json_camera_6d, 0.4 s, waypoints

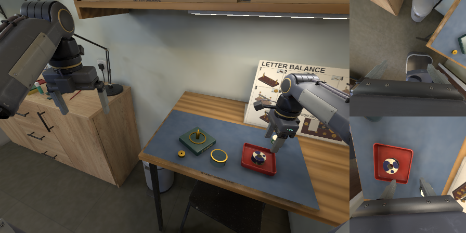R 354 93 588, 0 81 59, 16 -58 80, 64. L -260 -20 467, 0 80 60, 100 -2 2, 110. Base. Camera 499, 0 -80 -60
{"right": {"position": [0.354, 0.093, 0.588], "rotation": [-0.987, -0.096, 0.129, 0.161, -0.585, 0.795], "gripper": 0.064}, "left": {"position": [-0.260, -0.020, 0.467], "rotation": [-0.026, -0.596, 0.803, 1.000, -0.016, 0.021], "gripper": 0.110}, "base": [0.000, 0.000, 0.000]}

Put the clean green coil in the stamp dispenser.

{"right": {"position": [0.423, 0.061, 0.631], "rotation": [-0.987, -0.094, 0.131, 0.161, -0.588, 0.793], "gripper": 0.064}, "left": {"position": [-0.260, -0.020, 0.467], "rotation": [-0.026, -0.597, 0.802, 1.000, -0.016, 0.021], "gripper": 0.110}, "base": [0.000, 0.000, 0.000]}
